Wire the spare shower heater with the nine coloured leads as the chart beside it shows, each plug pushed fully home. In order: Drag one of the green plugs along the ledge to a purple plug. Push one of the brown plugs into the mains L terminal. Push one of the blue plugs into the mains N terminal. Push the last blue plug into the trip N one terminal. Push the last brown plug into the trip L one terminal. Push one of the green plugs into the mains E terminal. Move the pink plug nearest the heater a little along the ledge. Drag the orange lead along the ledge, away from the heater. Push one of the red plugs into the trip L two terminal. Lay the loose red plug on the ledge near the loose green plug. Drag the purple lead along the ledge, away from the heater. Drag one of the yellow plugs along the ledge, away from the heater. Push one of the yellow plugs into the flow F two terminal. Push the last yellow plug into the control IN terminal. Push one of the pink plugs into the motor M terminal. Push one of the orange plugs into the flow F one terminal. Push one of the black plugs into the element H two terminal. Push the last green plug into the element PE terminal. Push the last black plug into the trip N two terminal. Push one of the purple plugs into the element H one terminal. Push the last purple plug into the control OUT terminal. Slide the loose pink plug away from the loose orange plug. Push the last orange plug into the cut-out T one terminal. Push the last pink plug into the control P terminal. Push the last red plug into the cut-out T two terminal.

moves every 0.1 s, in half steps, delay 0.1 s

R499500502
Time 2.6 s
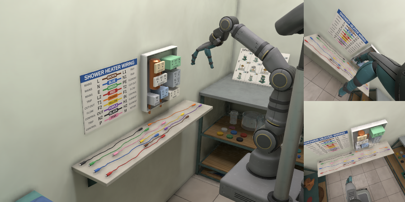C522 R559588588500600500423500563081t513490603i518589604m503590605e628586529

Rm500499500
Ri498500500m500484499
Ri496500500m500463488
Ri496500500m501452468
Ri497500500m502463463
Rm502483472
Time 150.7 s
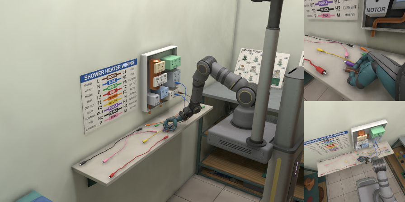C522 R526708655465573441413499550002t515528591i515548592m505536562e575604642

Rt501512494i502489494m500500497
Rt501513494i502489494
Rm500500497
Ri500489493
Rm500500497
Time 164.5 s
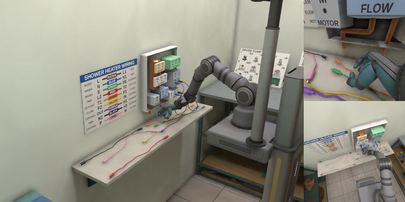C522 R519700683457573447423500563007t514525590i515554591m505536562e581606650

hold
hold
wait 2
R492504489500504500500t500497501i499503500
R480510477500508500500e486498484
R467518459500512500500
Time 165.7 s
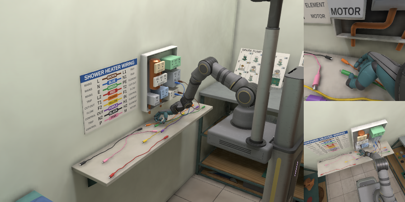C522 R511705674452573451428500570011t514523591i514557592m505536563e576607645

R493518492
R497514496
hold
R500504500
hold
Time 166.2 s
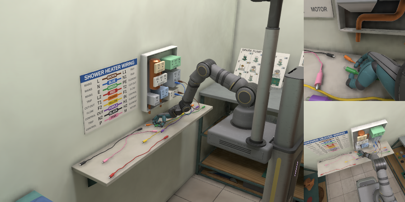C522 R510708672452573451429500570011t514523591i514557592m505536563e575609646

Rm500501500
Rt500499500
hold
Rm499500500
hold
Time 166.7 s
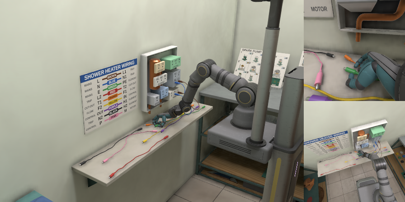C522 R510708672452573451429500570012t514522591i514557592m505537562e575609646

Rt500503500i500497500
Rt500505500i500495500
Rm501500500
Ri501495500
Rt500497500i501495500
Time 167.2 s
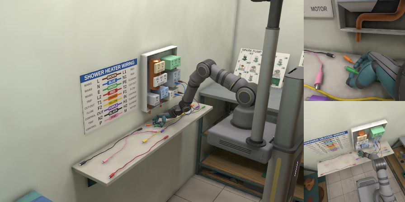C522 R509708672452573451429500570006t515526591i515553592m505537562e575609646

Ri501495500
Ri500495500
Ri500495500
Ri501495500
Ri501494499
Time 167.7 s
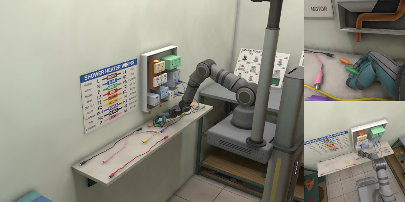C522 R509708672452573451429500570007t515523591i515548592m506537562e575609646

Ri501494499
Rt500501500i500499499
Rt500507498i501495497m500500499
Rt501512495i502491493m500500497
Rt501514494i502488492
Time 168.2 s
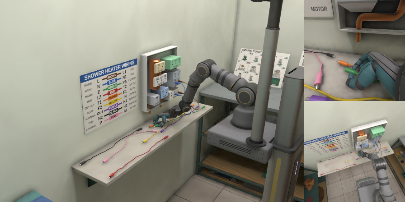C522 R509708672452573451429500570004t515524591i516545592m505537562e575609646

Ri502487492m500500497
Ri503487492m500500497
Rt501513494
Rm500500497
hold
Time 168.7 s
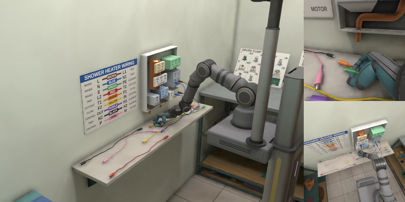C522 R509708672452573451429500570002t514526590i516545592m505537558e575609646

hold
Ri503486491m500500498
hold
hold
R502498501m500500498
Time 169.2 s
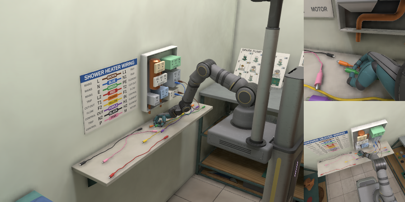C522 R509708672452573451429500570002t514526591i516544593m505537555e575609646

R502488501500502500500
R505474503499504502500
R517462511499510506500
R532458520498520513500
R548460530499528520500
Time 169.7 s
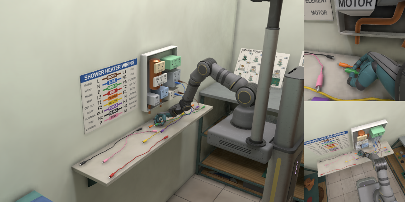C522 R511705673449572453431499572002t514526591i516544593m506537553e577605645

R557464537500536522500
R559464543502540523500
R557464546503544521500
R556464545504546520500e514478498
R554460545506548519500
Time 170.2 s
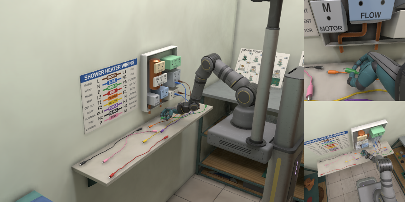C522 R520697681430563468452490587002t514526591i516544593m506537553e582600647

R553458542508548515500
R550452538510548512500
R548448535510550507500
R545444531510550503500
R541444529507550499500
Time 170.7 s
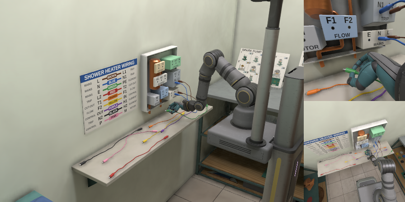C522 R530688689418558497484482597002t514526591i516544593m506537553e584593643

R538444528504550496500
R532450525502550492500
R529456523498550490500
R522464522495550488500
R518472522489548486500
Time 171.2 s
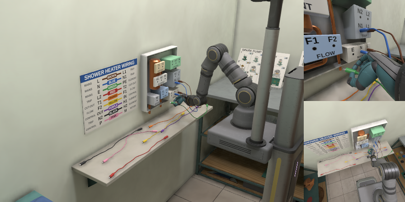C522 R537678696425560525516479597002t514526591i516544593m506537553e587584634

R513480520485546486500
R513484515480544486500
R515488510476542486500
R517488506470538488500
R519488503470534489500t502514493m500501500
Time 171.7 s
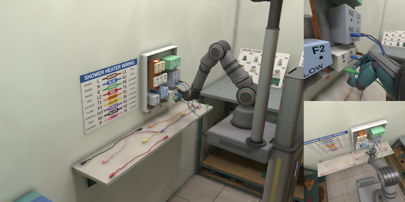C522 R541674700441571539543487589002t514526591i516544593m506537553e587580627

R515488501470528492500
R506494505475520492500
R496498507480514495500
hold
hold
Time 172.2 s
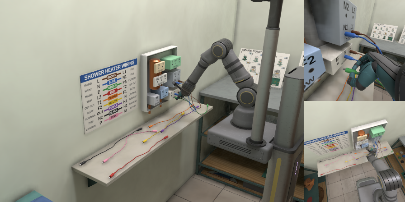C522 R543673700451580535557499582003t514526591i516544593m506538553e589578625

hold
R501500503498502499500
hold
hold
hold
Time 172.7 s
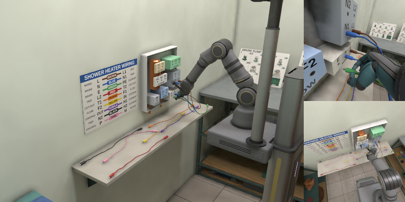C522 R543673700452581534558500582003t514526591i516544593m506538553e588578625

hold
R498498504504502506500
R495496506508502511500
R493494510511504514500
R491492509512504517500
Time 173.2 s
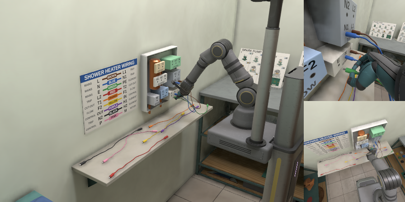C522 R542673701449578537559500581003t514526591i516544593m506538553e588579625

R490494511
R489496508
R489498508503500504500
R489498508
R488500510
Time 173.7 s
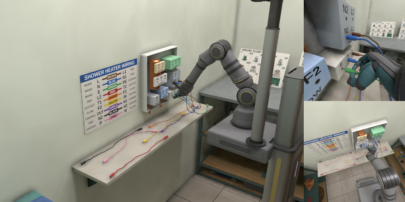C522 R540672703445573540560500580003t514526591i516544593m506538553e587580626

R488500510
hold
hold
hold
hold
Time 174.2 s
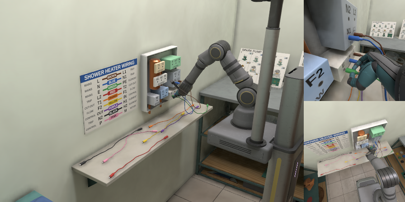C522 R539672704445573540560500580003t513526591i516544593m506538553e586580626

R492500503500506500500t504516492i504484488
R489500504500512500500t504519489i504481485
R487500505500514500500t505520488i505481484e482512496
R486502506500514500500
R485500508500512500500
R485500508
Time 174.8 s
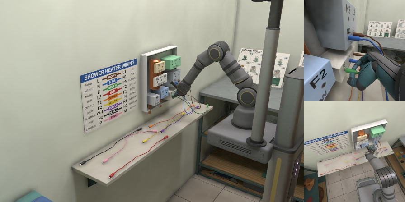C522 R538672704448573544565500576002t513526590i516545593m506538553e584582626

R487500509500506500500
hold
R492502507
hold
hold
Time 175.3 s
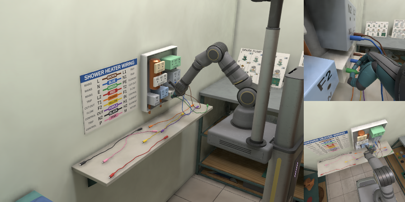C522 R537672705450573546568500574002t513527591i516545593m506538553e583582626

Rt505519489i505481485
R498500504t502510496i502490494
R501500503t500499500i500499500
Ri500501500
R500500500t500498500i499502500
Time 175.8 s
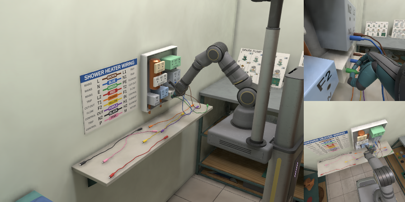C522 R538672705450573546568500573003t513526591i516545593m506538553e583582626

R504494497t501498500i500502500
R508486493t500496500i500503500
R512476488t500495500i499509499m500499504
R516470486t501499500i499507498m500498506
R512474490t501502500i499504499m500498506
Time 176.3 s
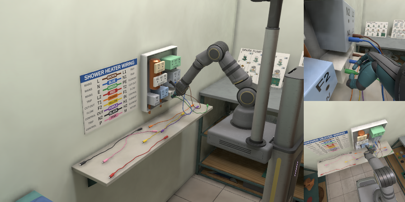C522 R539670703450573546568500574011t513521591i515552593m506537555e585580624

Rt501504500i500500499m500500505
Rm500501504
R502498501t501502500
hold
hold
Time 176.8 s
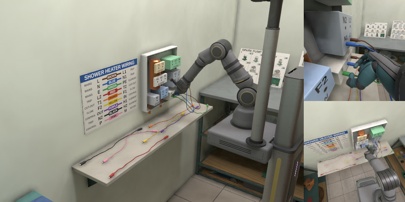C522 R540667702450573546568500573008t514524591i515554592m506537562e587578624

hold
hold
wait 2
R495490482496496494500
R488480465491490487500
R477480446486484478500
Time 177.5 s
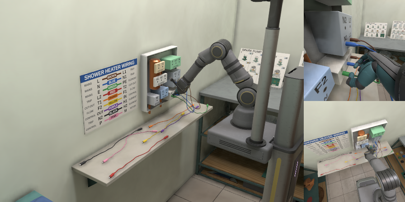C522 R540667701451574545567500574008t515525591i515554592m506537562e588577623

R467488437484478470500
R459502433482474464500
R456512431481472462500
R458522432479472461500
R460530431480470459500
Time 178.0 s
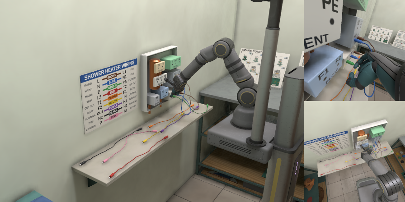C522 R533666688462588530554495584008t515525591i515554592m506537562e589576621

R461532434480470459500
R461534434482470460500
R462536437482470460500
R464536438485470459500
R465536440486470457500
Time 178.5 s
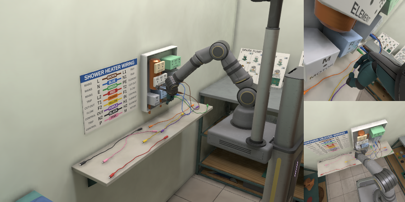C522 R526673675484598513535493593008t515525591i515554592m506537562e583581622

R467534441487470458500
R466534443488472456500
R466536443490470457500
R467536446492470458500
R469536449492470458500
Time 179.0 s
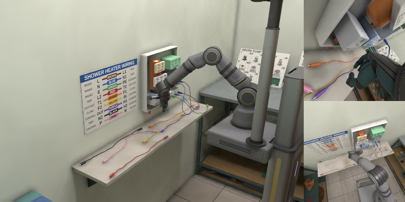C522 R520680663512599505514494599008t515525591i515554592m506537562e575589623

R469536455494470459500
R466536461494470457500
R462538468496470458500
R461540474498470459500
R461540485499472462500
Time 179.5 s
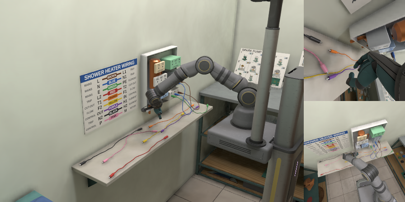C522 R514687654539592506492497600008t515525591i515554592m506537562e565602621

R463540493502474465500
R472544497500478473500
R484546501501484480500
R493534501501490489500
R499520502501494494500
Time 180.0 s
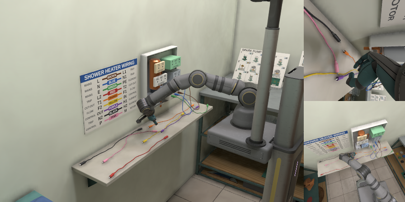C522 R509696653556582513476500597008t515525591i515554592m506537562e559618618

hold
hold
hold
R495518502500502500500t500497500i500503500
R490536502500506500500
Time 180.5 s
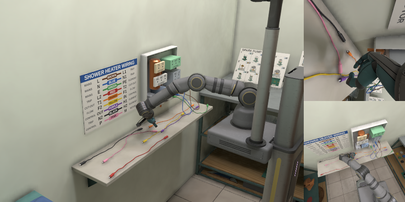C522 R508698653557581515475500597009t515524591i515554592m506537562e559619618

R490548502
R495548502
R502540501499502502500
R506532501
R506524501
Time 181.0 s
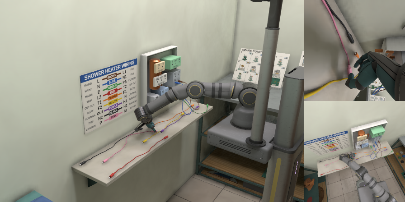C522 R507706653557581513478500597012t515522591i515557592m506537562e558629617

R504516502
R502510501
hold
hold
R502502501500500500500
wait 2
Rt500503500i500497500
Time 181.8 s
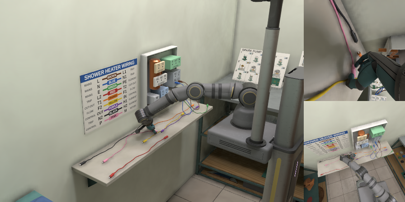C522 R508708653557581513478500597012t514522590i514557591m506537562e558630617

Rt500505500i500495500
hold
Ri501495500
Ri501495500
hold
Rt500502500i500495500
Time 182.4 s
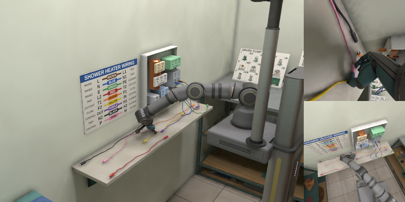C522 R508708653557581513478500597005t514527590i515551591m506537562e558630617

Rt501499500i500500501
Rt501502498i501497498m500500499
Rt501507496i501493496m500500497
Rt501511494i502490494
Rm500500497
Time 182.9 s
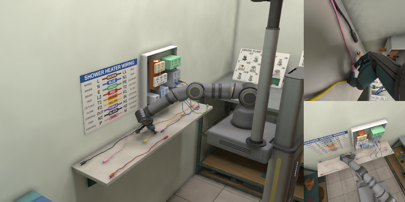C522 R508708653557581513478500597003t514528590i515549590m506537560e558631617

Rt502511495i502490496m500500497
hold
Rm500500497
Rt502512495i501489495
hold
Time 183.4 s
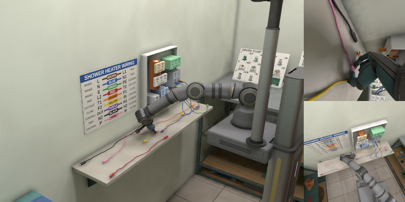C522 R508708653557581513478500598002t514528590i517548591m506537556e558630617

Rt502513494m500500498
R502502501
R502500501
R502488501m500501498
R504474504500498500500
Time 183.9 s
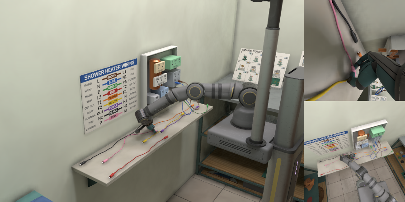C522 R508708653557581513478500597002t514528591i515548591m506537554e558630617

R512462512501490498500t503511494i502491495
R522460522501478498500t502507496i501494497e511412505
R534468530502466496500t502506497i501495498e517400506
R543480535502458496500i500495498
R544492533501454498500
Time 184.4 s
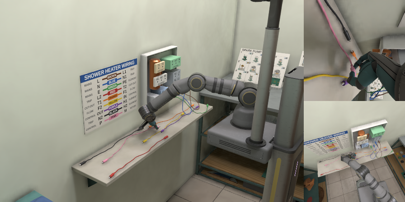C522 R512702657555580522463500593003t515528591i516548592m506538552e560615619

R539504533501450498500t501506497
R532508534500448500500
R525508539500448500500
R518504545497450501500
R514502547497452501500
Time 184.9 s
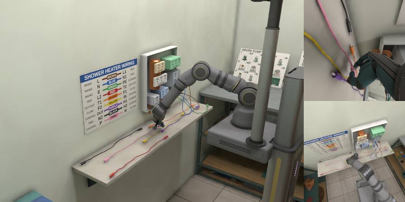C522 R517703665545580541434499575003t515528591i516548592m506538552e565603620

R512508544495458502500
R510516538497464501500
R507526526497476501500
R504532515
R501526507
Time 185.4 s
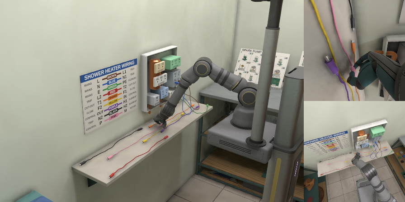C522 R518706672534581548419500558003t515528591i516548592m506538552e566601622

hold
hold
hold
hold
Rt500503499i500498499
Rt500500501i500499500
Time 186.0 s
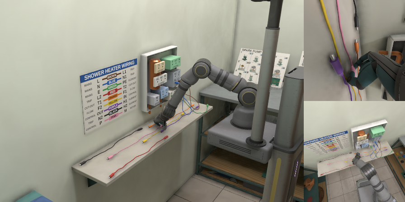C522 R518708672534581548418500558003t515528591i516548592m506538552e566602622

Rt500499500i500501500
Rt500498500i500502500
Rt501497500i500503500
Rt501497500i500503500
R502500501t500493500i499509500m500499504
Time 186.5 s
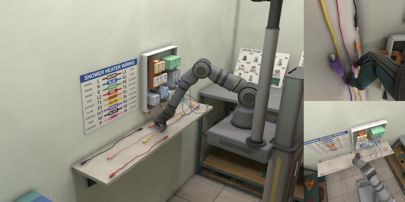C522 R518708672534581548418500558007t514525591i516550591m506538552e566602622

Rt500493500i499509500m500499505
Rt500494500i498509500
Rm500500505
Rt500501500i499500500m500499506
Rt500506499i501493499m500499503
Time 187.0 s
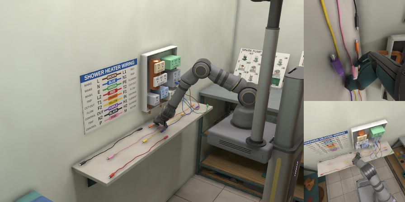C522 R518708672534581548418500558017t514518590i514560591m506537560e566602622

Rt501511497i502488496m500500499
Rt501513496i502487495m500500497
hold
Rt499495502i498507504m500500502
Rt499493502i498509504m500500502
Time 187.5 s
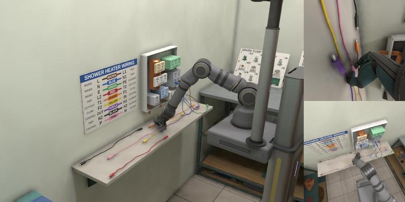C522 R518708672534581548418500558003t515528589i515550589m506536559e566602622

Rt499492503i498510504
Rt500496501i500504501m500500502
Rt500499500i500501500
Rt500501500i500499500
Rt500501500
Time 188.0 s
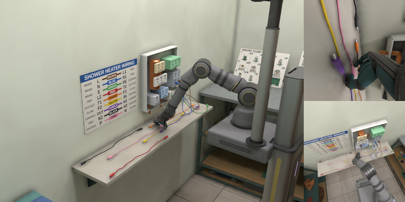C522 R518708672534581548418500558013t514521591i514558592m506536562e566602622

R502494501497500501500i500499500
R504476496489498504500
R508458493481498506500
R511452487470498512500
R512456486461498516500
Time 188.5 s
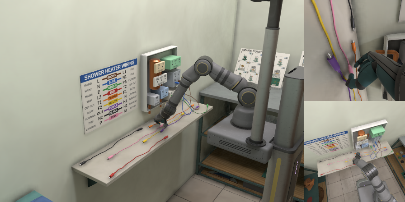C522 R519703671531585542418502557012t514522591i514557592m506536562e569596624

R510462485454498520500
R508468484452498521500
R505474485451498523500
R504478488452498525500
R502482492454498526500
